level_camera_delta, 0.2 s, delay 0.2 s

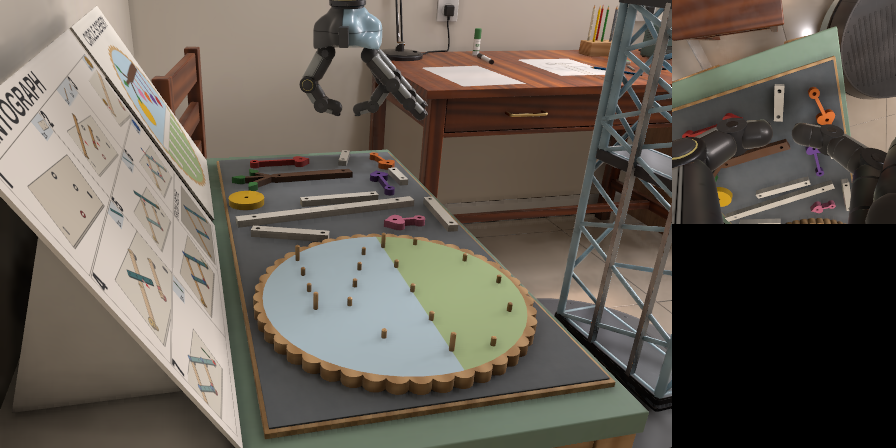R 28 269 1052, 4 100 0, 99 -4 -12, 18, tips 0 -23 158, 30 123 159, 0 18 160, -30 123 159. Camera 1123, 1 42 91, 100 -2 0

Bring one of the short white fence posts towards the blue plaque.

R500511500500500500485t500508497i500497503m500488495r500497503
